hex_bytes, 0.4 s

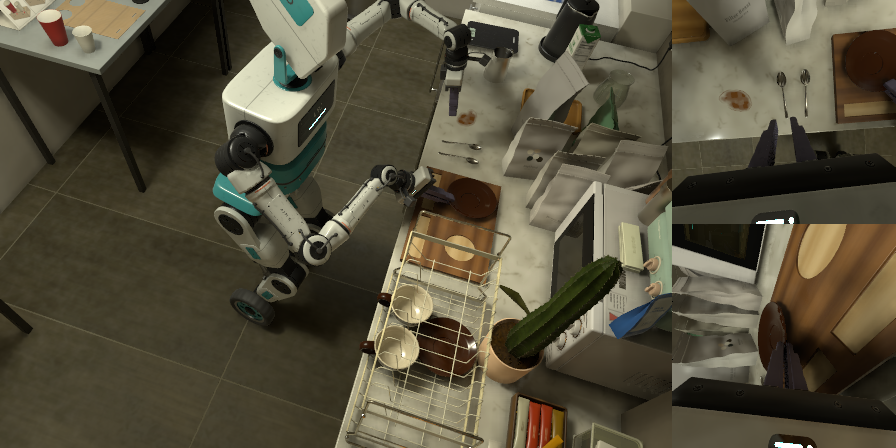R 427 1201 945, 86 50 10, -49 87 -7, 4. L 452 1090 1231, 20 98 -5, -25 0 -97, 24. Base. Camera 1238, 5 82 57, 100 -6 0

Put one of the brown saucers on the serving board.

8018098067F27FF801DCF800800800800800800D00800800800
